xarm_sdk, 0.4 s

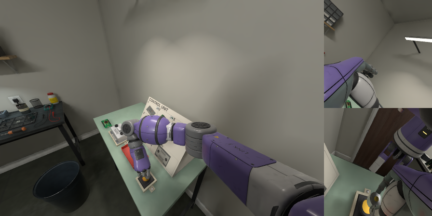R 435 -57 76, 0 0 -100, -100 -8 0, 16, tips 15 25 124, 16 68 125, 6 45 62, -10 43 56. L 479 311 409, 36 -92 -13, -89 -31 -34, 96, tips 15 12 123, 21 -106 124, 4 -106 125, -13 -107 122. Base. Head -20 30. Camera 141 -31 585, 81 -30 -50, -34 -94 0
right.set_servo_cartesian([434.8, -57.2, 76.5, -179.8, -0.1, -85.6])
right.set_gripper_position(145)
right.move_thumb(15.1, 24.9, 123.9)
right.move_index(16.0, 67.6, 125.4)
right.move_middle(6.4, 44.9, 62.3)
right.move_ring(-10.2, 42.8, 55.9)
left.set_servo_cartesian([479.1, 310.6, 409.3, -110.3, -68.9, -139.4])
left.set_gripper_position(850)
left.move_thumb(15.0, 12.0, 123.1)
left.move_index(21.1, -105.6, 124.2)
left.move_middle(4.0, -106.2, 125.3)
left.move_ring(-12.6, -106.9, 121.5)
base.move(0.0, 0.0, 0.0)
head.move(-20.1, 30.0)

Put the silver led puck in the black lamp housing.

right.set_servo_cartesian([435.9, -54.3, 57.5, -179.9, -0.1, -85.9])
right.set_gripper_position(13)
right.move_thumb(17.0, 43.7, 118.4)
right.move_index(18.0, 48.1, 119.5)
right.move_middle(6.4, 45.0, 62.2)
right.move_ring(-10.2, 42.0, 56.4)
left.set_servo_cartesian([479.0, 310.5, 409.3, -110.3, -68.9, -139.4])
